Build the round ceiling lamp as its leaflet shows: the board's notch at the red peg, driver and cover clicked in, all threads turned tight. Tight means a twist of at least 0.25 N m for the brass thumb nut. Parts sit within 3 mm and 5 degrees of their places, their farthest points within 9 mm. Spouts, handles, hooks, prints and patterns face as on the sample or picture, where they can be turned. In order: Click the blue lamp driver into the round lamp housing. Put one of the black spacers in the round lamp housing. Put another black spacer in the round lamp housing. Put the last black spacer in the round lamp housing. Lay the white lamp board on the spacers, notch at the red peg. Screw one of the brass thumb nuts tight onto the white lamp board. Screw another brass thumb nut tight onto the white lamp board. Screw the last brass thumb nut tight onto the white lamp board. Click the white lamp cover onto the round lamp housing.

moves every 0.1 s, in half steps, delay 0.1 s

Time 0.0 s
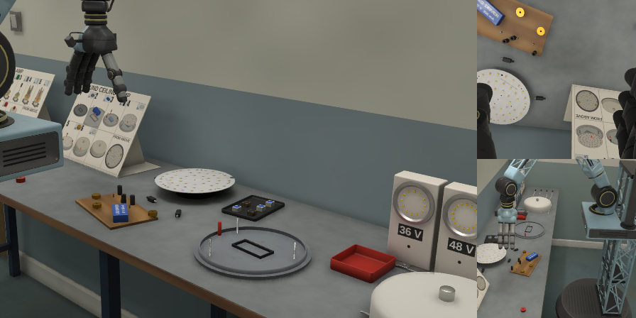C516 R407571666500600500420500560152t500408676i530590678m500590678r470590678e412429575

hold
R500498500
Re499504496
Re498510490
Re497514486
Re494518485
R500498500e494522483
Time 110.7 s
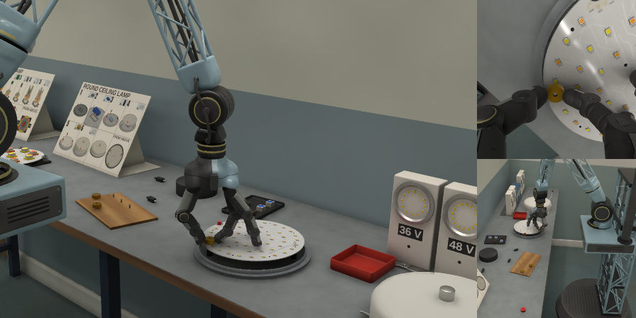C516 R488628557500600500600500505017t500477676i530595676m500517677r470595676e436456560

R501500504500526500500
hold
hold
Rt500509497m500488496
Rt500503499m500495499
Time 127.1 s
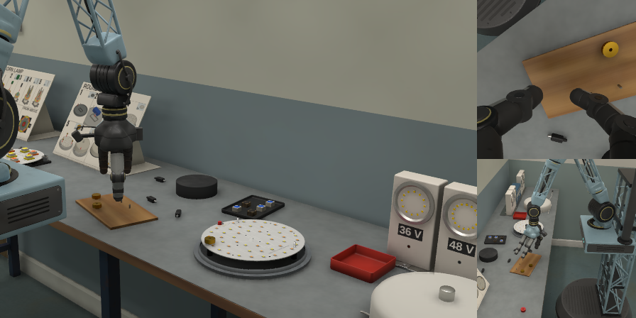C516 R427622612501600499469501595033t500471676i530625657m500527678r470623658e402448569

R462516536502416501500
R461516534500416500500
R463518534500416500500
R465518532500418500500
R471516526500428500500
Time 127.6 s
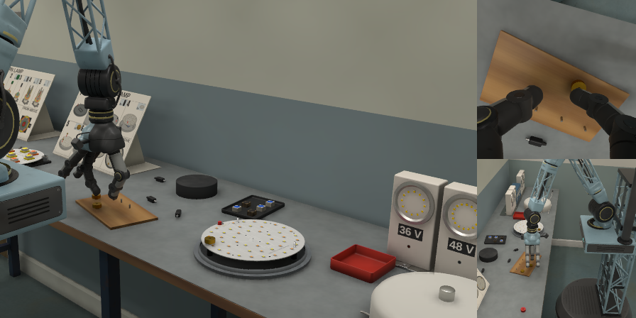C516 R417626622500600500410501544033t500471676i530625657m500527678r470623658e406452574

R475512523500440502500
R482510517502458501500
R488508511502476500500
R493504506500490500500
hold
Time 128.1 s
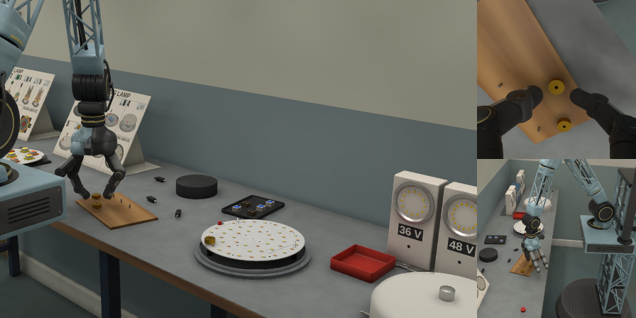C516 R411630627500600500400500496033t500471676i530625657m500527678r470623658e409455578

hold
hold
R501514498
R505530497
R503532497
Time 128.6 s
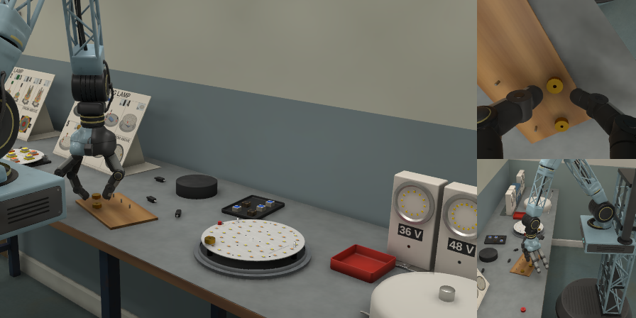C516 R411631627500600500400500495033t500471676i530625657m500527678r470623658e410456579

R502524500
R500514498
hold
R500504500
Rt500501500i500499501m500497500r500501499
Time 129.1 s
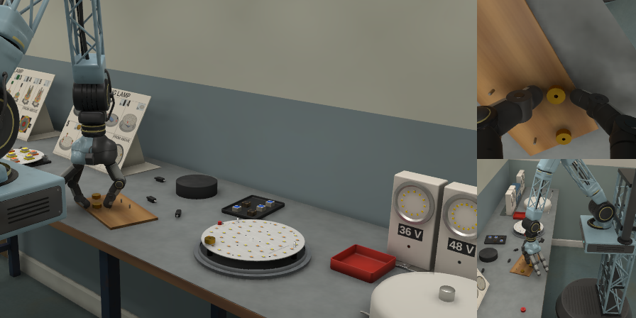C516 R411636627500600500400500496033t500471675i530625657m500527678r470623658e410459583

Rt500504499i500495504m500493498r500499501
Rt500507498i500493506m500488497r500494505
R500502500i500492506r500491507
Rt500499501i500504497m500506502r500504497
Rt500496502
R500500500i500506495m500509502
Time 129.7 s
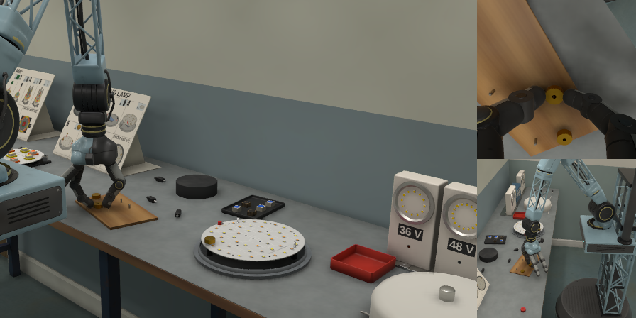C516 R412636627500600500400500496022t500474675i530619662m500519676r470617663e410459584

Rt500496502
Rt500496502
Rt500495502i500502498m500503501
R500500500i500503497
Rt500495501m500501500
Rt500495501
Rm500499500
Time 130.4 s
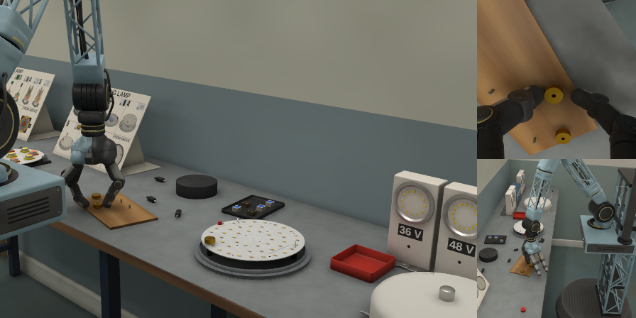C516 R411636627500600500400500495033t500471676i530622659m500527678r470624657e410459583

Rt500495501i500504496
Rt500503500i500503497m500497500
Rt500505500m500495500
Rt500506500m500495500
Rt500506500i500503497m500495500
Rt500506500m500495500
Rt500507499m500495500
Rt500507499m500495500
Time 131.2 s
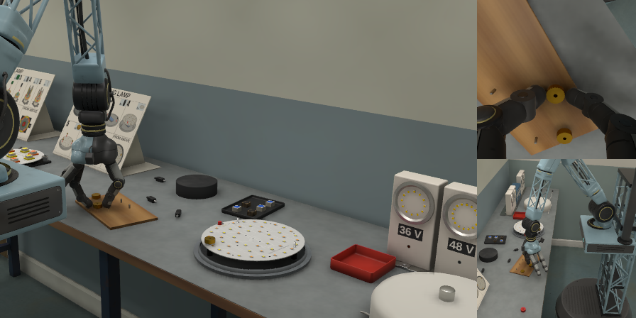C516 R412636627500600500400500496022t500475677i530621660m500521678r470624657e410459583

Rt500503499m500498499
Rt500506498i500502498m500493497r500497503
Rt500507497i500497502m500490496r500493506
R500490498t500508497i500494505m500491497r500493506
R503470497i500493505r500492506
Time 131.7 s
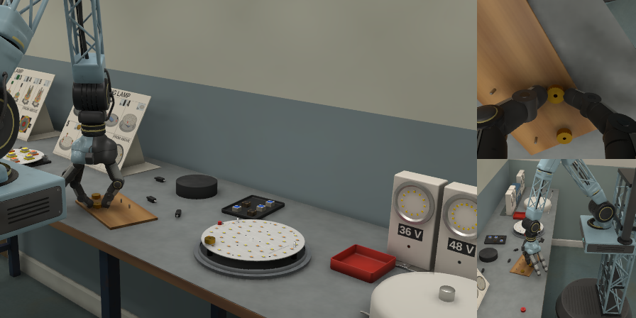C516 R412636627500600500400500496018t500477676i530618663m500518678r470622659e410459583

R521452486i500495503m500491497r500492506
R552446468500498500500i500496503r500492506
R576454456500494500500i500493504r500492505e530468431
R588466449500490500500r500492505e536476437
R592474446498490500500i500496502r500492505e541484442
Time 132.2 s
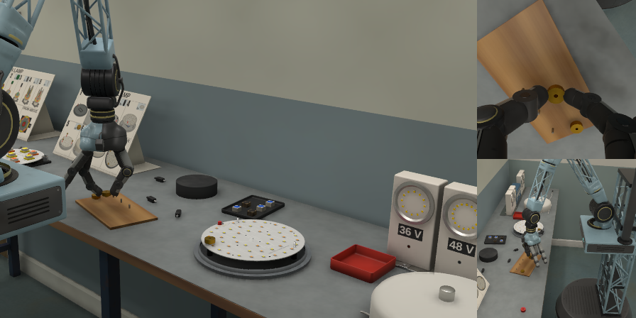C516 R421625621500600500400500493018t500478676i530609670m500519678r470610669e414452570

R596480445498490500500i500495502r500492505e542488444
R596482445500488500500i500494503r500494503
R597488443500488500500
R599490442500488498500i500494503
R603494441500488498500r500497501
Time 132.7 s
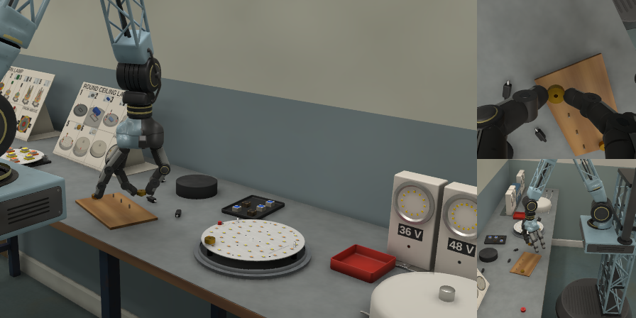C516 R449619605499600500402500482018t500478676i530599675m500519678r470599675e428449551

R602498439500488498500
R604500437500488500500r500497501
R604500439500488500500
R604500439500486498500
R604500439500486498500
